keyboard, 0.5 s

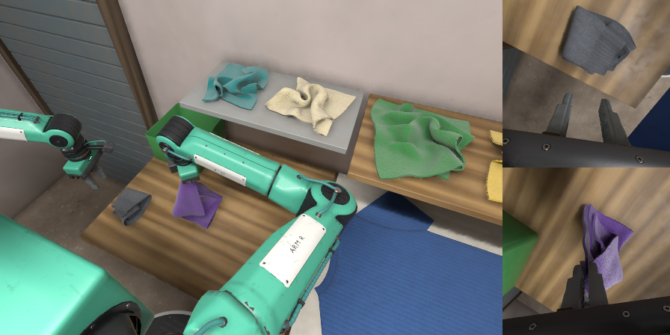R -184 626 506, -3 98 19, 32 19 -93, 7. L -497 673 535, 0 100 0, -10 0 -99, 35. Base. Camera 808, -1 75 66, 100 1 0

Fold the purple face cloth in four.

R> d7 r78 s3 i8 e17 j2
